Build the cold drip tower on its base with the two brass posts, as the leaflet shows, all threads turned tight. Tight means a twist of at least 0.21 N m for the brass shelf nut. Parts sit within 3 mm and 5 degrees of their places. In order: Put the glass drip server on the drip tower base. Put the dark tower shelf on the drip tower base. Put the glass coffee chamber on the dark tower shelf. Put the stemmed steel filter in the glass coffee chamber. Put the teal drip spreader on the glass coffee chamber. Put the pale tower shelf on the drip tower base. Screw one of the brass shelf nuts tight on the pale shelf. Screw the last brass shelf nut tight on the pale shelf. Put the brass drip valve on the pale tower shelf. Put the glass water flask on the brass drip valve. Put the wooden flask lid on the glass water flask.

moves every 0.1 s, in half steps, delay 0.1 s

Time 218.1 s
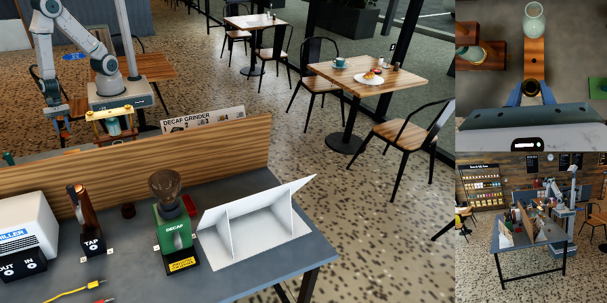C536 R296693564521590461412500453035e302559605

R544398490500496500500
R556406486500496498500
R568416484
R580424484
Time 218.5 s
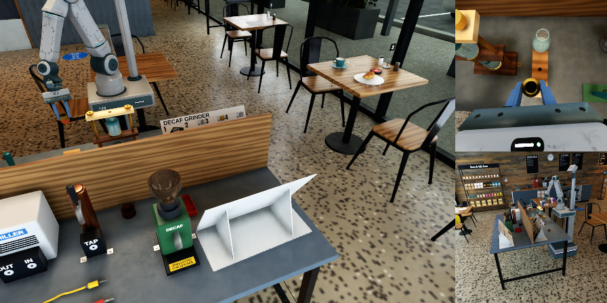C536 R305673562522590462413500450035e317547623

R588430488
R590434492
R590434498
R592436502
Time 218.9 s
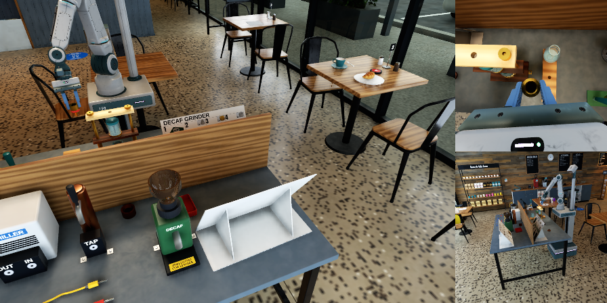C536 R323659560521590462413500450035e327544640

R596444504
R600454500
R606472492500498500500
R606490486500496500500
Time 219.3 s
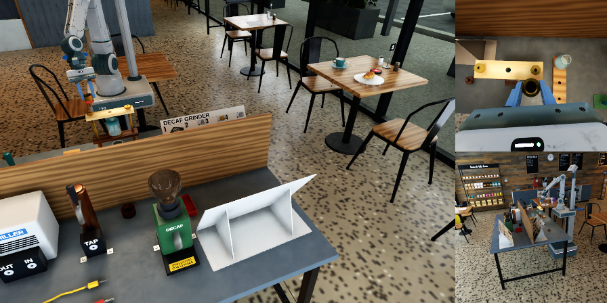C536 R342648560521590462413499450035e331543653

R596508482500496498500
R576516482
R544512488
hold
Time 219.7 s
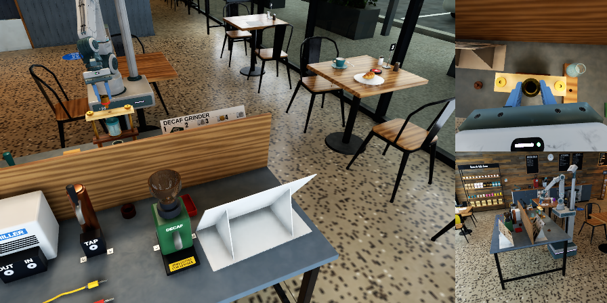C536 R360650557522590462415499448035e333543648

hold
hold
hold
hold
R498508502
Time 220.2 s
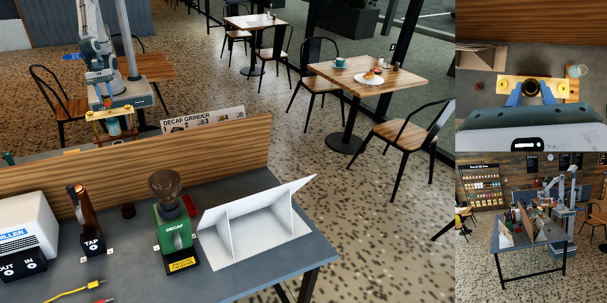C536 R361650557522590462414499448035e333543647

R498516502
R498518502
R498514502
R498514502
